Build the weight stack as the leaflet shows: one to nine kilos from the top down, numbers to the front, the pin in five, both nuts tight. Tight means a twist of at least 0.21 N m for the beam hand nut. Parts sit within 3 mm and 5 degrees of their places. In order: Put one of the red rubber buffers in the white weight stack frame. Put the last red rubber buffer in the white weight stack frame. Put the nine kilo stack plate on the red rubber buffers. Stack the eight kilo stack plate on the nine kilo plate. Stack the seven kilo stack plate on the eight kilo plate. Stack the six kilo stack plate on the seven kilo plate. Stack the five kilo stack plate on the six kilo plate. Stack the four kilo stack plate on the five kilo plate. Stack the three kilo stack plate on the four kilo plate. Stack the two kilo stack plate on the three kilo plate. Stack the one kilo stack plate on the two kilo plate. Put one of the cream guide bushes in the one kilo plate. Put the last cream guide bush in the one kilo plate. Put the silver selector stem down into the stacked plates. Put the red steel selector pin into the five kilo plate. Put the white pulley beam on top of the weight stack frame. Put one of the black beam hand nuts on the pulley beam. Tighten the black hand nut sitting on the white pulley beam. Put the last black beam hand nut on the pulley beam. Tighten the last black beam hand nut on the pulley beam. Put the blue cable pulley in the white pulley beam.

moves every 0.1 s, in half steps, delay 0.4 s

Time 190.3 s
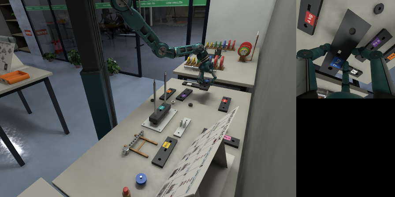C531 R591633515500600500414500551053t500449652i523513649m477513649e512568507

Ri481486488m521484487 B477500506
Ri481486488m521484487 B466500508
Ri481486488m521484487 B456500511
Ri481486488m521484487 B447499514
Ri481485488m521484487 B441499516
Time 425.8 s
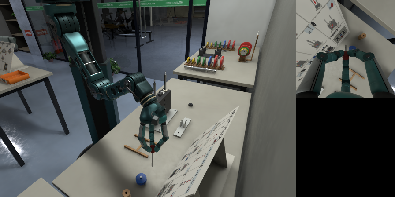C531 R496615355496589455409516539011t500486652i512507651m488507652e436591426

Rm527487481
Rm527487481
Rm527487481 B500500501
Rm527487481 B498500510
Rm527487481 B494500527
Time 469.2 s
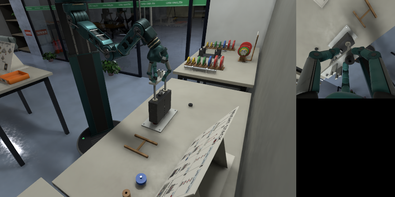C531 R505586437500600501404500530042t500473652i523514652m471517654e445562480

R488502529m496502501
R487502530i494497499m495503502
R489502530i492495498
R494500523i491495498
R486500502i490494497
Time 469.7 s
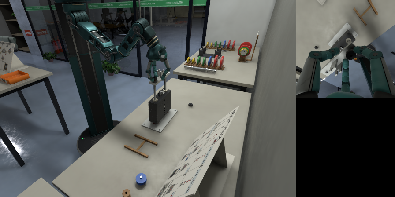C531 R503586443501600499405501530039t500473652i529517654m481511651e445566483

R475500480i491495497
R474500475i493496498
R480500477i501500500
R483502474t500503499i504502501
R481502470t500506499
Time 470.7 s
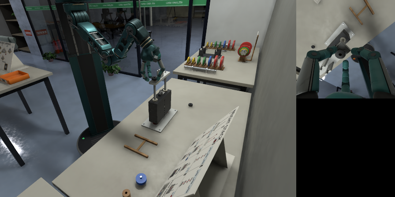C531 R496586441501600500404501529042t500466654i523513652m477513653e441569481

R530500498t500497501
R530500498m503498499
R532502498t500496501m506497498
R529502495m509495497
R522500495m510494496
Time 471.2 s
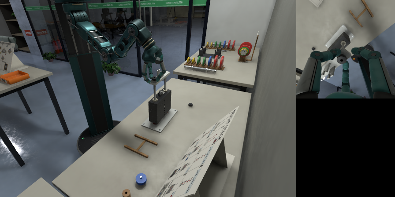C531 R499586437500600501405499530038t500477651i523513652m472516654e442565479

R509500512m511494497
R495500532m510494497
R488500534
R489500527m499501501
R488500529m496503502
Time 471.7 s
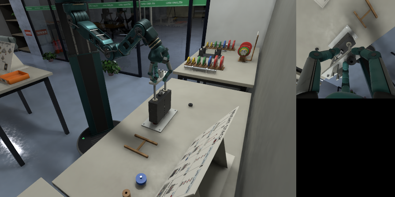C531 R506586438500600501404500530039t500473652i523513652m474515653e446561480

R487500530i495497499m495503502
R491502531i492496499
R496502522i491495498
R494500488i490494497
R493498457i490494497
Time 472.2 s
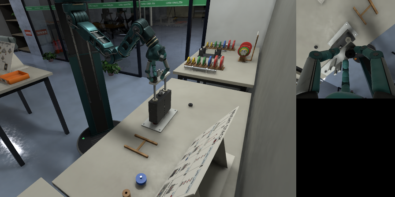C531 R503586444500600500405500530041t500473652i530517654m479512652e445567483

R497498459
hold
Ri501501500
Ri504502501
R498498503i504503501
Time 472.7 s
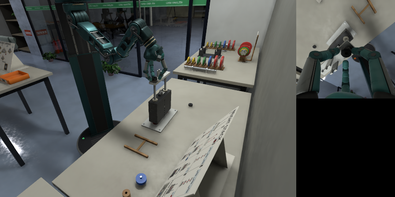C531 R500586442500600500405500530036t500473652i521512652m477513653e443568483

R489500514
R480502522
R480502512
R482502494
R483502479t500505499
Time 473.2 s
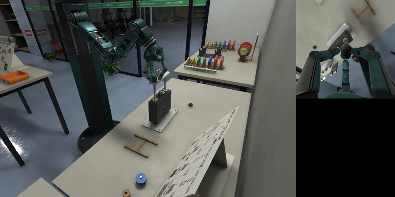C531 R500586442500600500405500530037t500473652i522513652m477513653e443567482

R481502472t500507498
R477502474t500509497
R479502478t500511497
R502500484t500512497
R530498488t500510497
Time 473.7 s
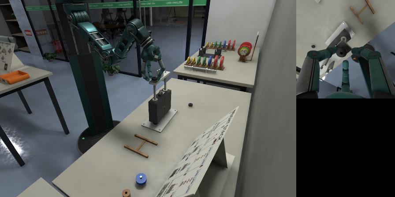C531 R497586442501600500404501529042t500466654i523513652m477513653e441570482

R538498494
R531500496t500498501
R530500498t500495502
R531502496t500495502m506497498
R529502495m509495498
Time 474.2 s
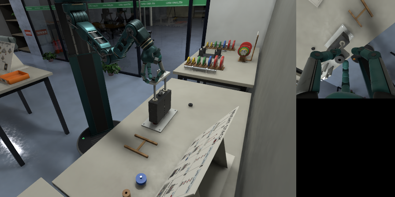C531 R498586437500600501405500530035t500478651i523513652m475514653e441567479

R524502496m510494497
R509500512t500499500m511494497
R494500531m509495497
R488500534m506497498
R491498528m499500500
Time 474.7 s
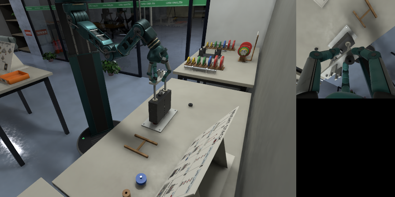C531 R505586437500600501404500530041t500473653i523513652m471517654e445562480

R489500527m496502501
R487502530m495503502
R489500530i492496498
R494500523i491495498
R485500503i490494497
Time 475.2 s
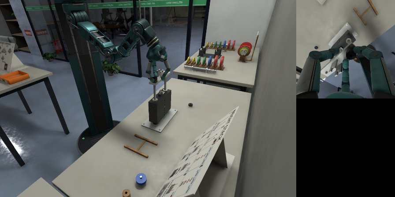C531 R504586443501600499405501530039t500473653i529517654m481511651e445566483

R475500480i490494497
R475500473
R480502477i501501501
R483502474t500503499i504502501
R481502470t500506499
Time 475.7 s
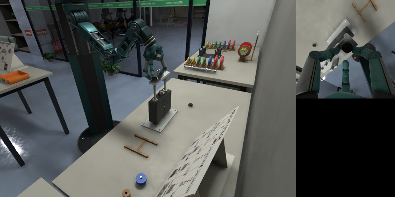C531 R499586447500600500405500530037t500473653i522513652m476514653e443570485

R475502473t500509498i503502501
R479502478t500510498
R504502485t500511497
R533500490t500509497
R538498494
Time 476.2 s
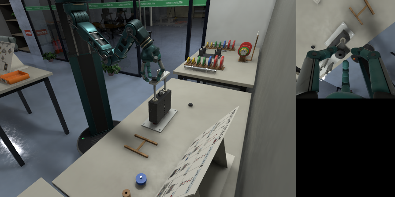C531 R496586440501600500404501529042t500466654i523513652m476514653e441569481

R531500496t500498501
R530500498t500495502
R530500498m507496498
R529502495m509495497
R524502496t500499500m511494497
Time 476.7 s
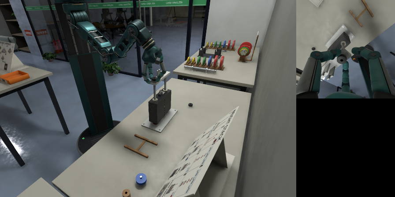C531 R499586437500600501405499530038t500478651i524514653m472516654e442565479

R509500512m511494497
R494500531m510494497
R488500534
R489500530m499501500
R489500527i497498499m496503501
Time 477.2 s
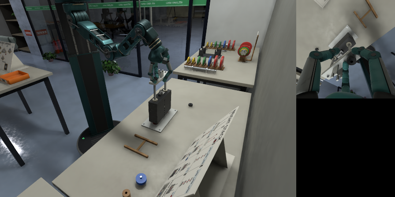C531 R506587438500600500404500530040t500473653i524514653m474515653e446561480

R488502529m495503502
R491500528i492495497
R496500522i490494497
R496500489i490494497
R495498458i490494497
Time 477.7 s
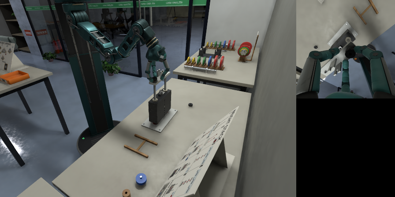C531 R503587444500600500405501530041t500473653i530517654m479512651e445567484

R495498461i492495497
R499500482
Ri501500500
Ri504502502
R498498503i505503502
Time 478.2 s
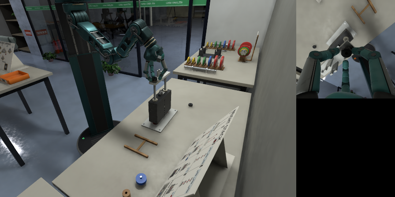C531 R500586442500600500405500530036t500473653i522513652m477513653e443568483

R489500514
R480502522
R480502512
R484500495
R484500482t500505499
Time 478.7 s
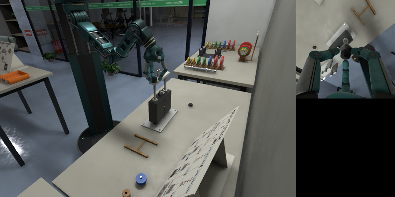C531 R500586442500600500405500530037t500473653i523513652m477513653e443567482

R481502472t500507498
R478502473t500509497
R479502478t500511497
R502500484t500512497
R530498488t500510497
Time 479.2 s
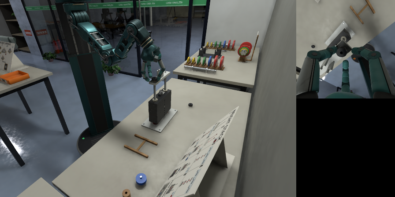C531 R497586442501600500404501529042t500466654i524514652m477513653e441570482

R536498493t500506498
R531500496t500498501
R530500498t500495502
R532502498m506497498
R531502493t500497501m509495497
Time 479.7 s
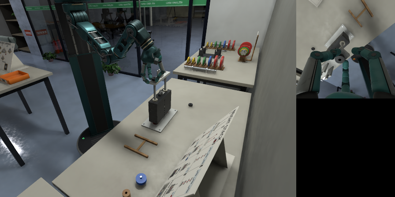C531 R498587437500600501405500530035t500478651i524514652m475514653e441567480

R522500495m510494497
R507498513t500499500m510494497
R495500532m509495497
R488500534
R489500527m499501501
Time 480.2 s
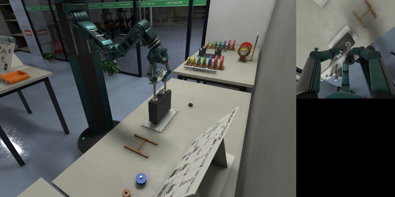C531 R505587437500600501404499530041t500473653i524514652m471517654e445562480

R489500527i497498499m496502502
R488502529m496503502
R492500529i492495498
R496500522i491495497
R496500489i490494497
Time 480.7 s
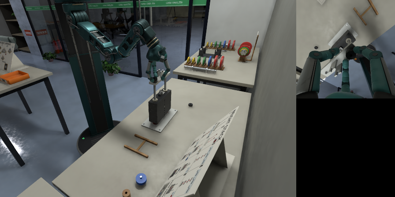C531 R503586443500600500405501530039t500473653i529517654m480512651e445566483

R495498458500492500500i489494497
R495498461500458500500
R498500483500424500500i494496498
R500500497500408500500i498499499
R500498500500404500500i503502501
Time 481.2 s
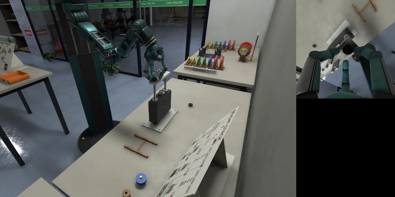C531 R501587445500600500404500529039t500473653i525514653m477513653e444569485

R500498500501402498500i505503502
R500500500501410498500
R501500498501444498500
hold
hold
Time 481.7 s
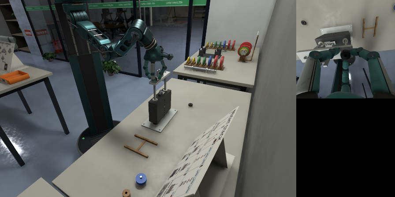C531 R500586441500600499410499456035t500473653i520512651m477513653e443560476

R499500502499500502500
hold
Rt500499500
hold
hold
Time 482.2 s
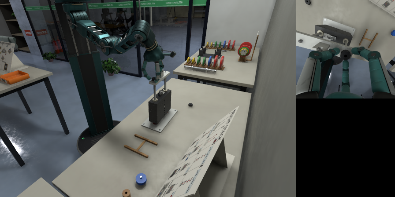C531 R500586441501600500430501428037t500473652i523514653m477513653e444552473

R502502501
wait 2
Rt500504501i495497500m505497500
hold
Rt500505500i495497500m505497500
Rt500506500i495497500m505497500
Rt500506500i495497500m501500500
Rt500503499i499500499
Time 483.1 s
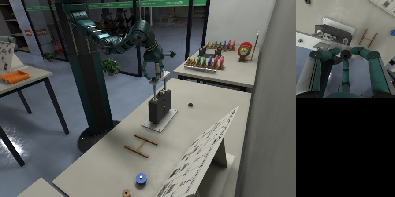C531 R500586441500600500430500428033t500475653i522512653m479512653e444552473

Rt500511494i484491491m516491491
Rt500520489i474485483m528484483
Rt500521488i472484481m529483481
Rm527484482
R501498498t500520489
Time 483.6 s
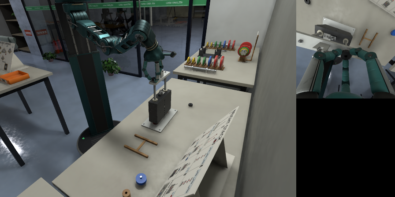C531 R500586441500600500430500428026t500480653i518511653m481511653e445552473

hold
Rt500522487i469482478m530483479
R501498498500518500500t500526484i465480473m534481474
R501498498500550500500t500528483i463479471m536480472
R500498497500570500500m536480472
R500498497500578500500m536480472
R500498497498580499500m535480472
R500498497498580499500
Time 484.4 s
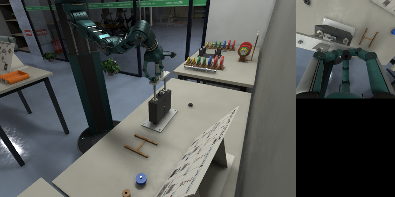C531 R500587441500600500427500432022t500482651i517510652m483510652e444553473

R500498497498578499500
R500498497500578500500
R500498497500562500500
R498498499498530499500
hold
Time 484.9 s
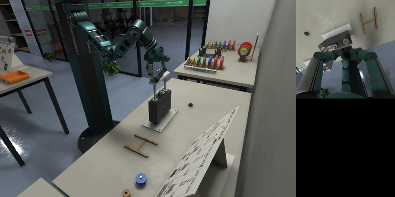C531 R501587441500600500400500496021t500482651i517510652m483510652e442564479

R498498499500502500500
Ri463479471m535481472
Rt500527484i463479471m535481473
Rt500514493i479488488m520490489
Rt500499500i499500500m501500500
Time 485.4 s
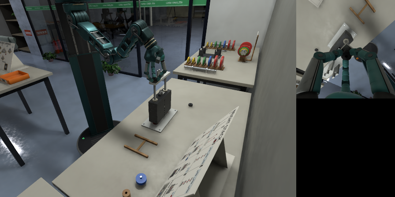C531 R501587441500600500407500537021t500483651i518510652m484509652e443568483

Ri501500500m499500500
R498498499t500499500i501500500m499501500
Rt500499499i501501499m499500499
Rt500498499i502501499m499500499
Rt500497499i502501500m499501499
Rt500498500i502501500
hold
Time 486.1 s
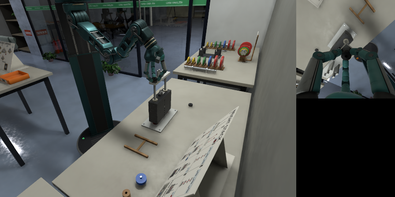C531 R501587441500600500407500538027t500480652i519511653m481511653e443567483

Rm499501500
R500498500t500499501
R500496500
R500496500500482500500t500498501
R499498502500450500500
R499500502500430500500
R498500499500422500500
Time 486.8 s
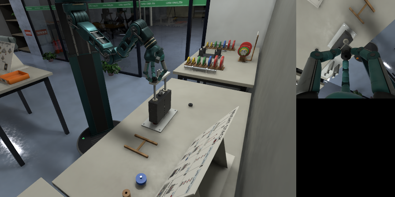C531 R501586441500600500407500538032t500477652i522513652m479512652e444567483

R501500498500422500500
R500498500501422498500
R500500500501422498500
R498504499500422500500
R500504500500440500500
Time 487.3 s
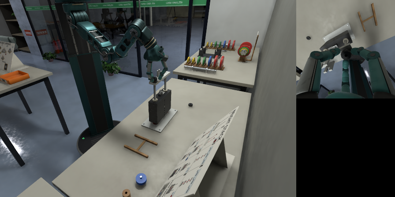C531 R501586441500600499400500492033t500475652i522513652m479512652e443564478

R500502500500472500500
hold
R502500501502500501500
R502500501
hold
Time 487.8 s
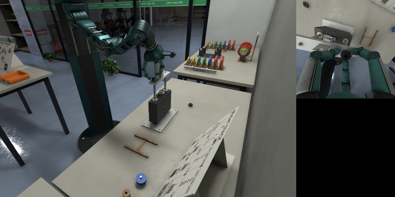C531 R501587441500600499428500430033t500475652i522513652m479512652e444552473

hold
Rt500505500i496498500m503498500
hold
Rt500505500i496498500
Rt500505500i501500500m499500500
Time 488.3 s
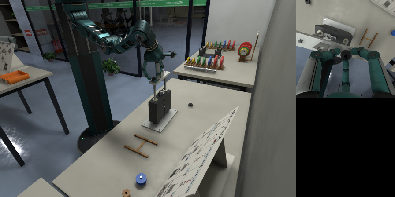C531 R501587441500600500430500428033t500475652i522513652m479512652e445551473

Rt500501500i499499500m501500500
Rt500511495i485491492m515492493
Rt500521487i471483481m528484482
Rt500529482i464479472m536480473
Ri465480473
Rt500527483
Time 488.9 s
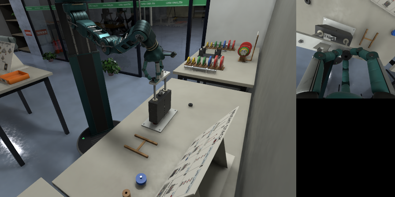C531 R501587441500600500430500428027t500481653i520511653m480512652e445551473

Ri466481474
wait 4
R497496500
hold
hold
R497494500498534499500
R497496500498566499500
R500496500500578500500
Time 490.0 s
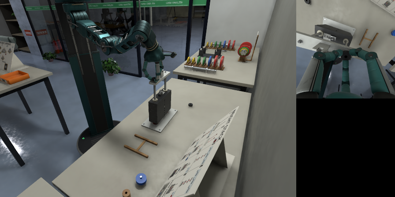C531 R501587441500600500431500428022t500483651i517510651m482510651e445551473

R501496498500580500500i466481474m532482475
R498496496500582500500
R498496496500582500500
R498496496500582500500
R495496496498576499500
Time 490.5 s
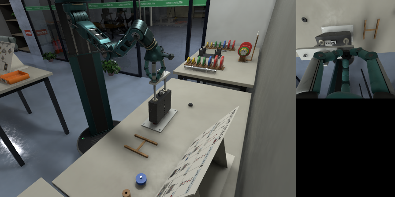C531 R501587442500600500406500466021t500483651i518511652m484509651e443559476

R496496499498548499500t500525485i463479472m532482476
R498498503500520500500i466481473m535481474
Ri468482474m536480474
hold
Rt500519489i474486482m529484482
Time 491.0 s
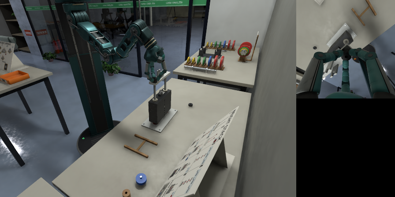C531 R501587440501600500406501533021t500484650i516509651m481511651e443567482

Rt500507497i490495496m511494496
Rt500499500i501500500m500500501
Rt500499500m499500500
Rt500499499i501501499m499501499
Rt500499499i501500499m498501499
Rt500498499i501501499m498501499
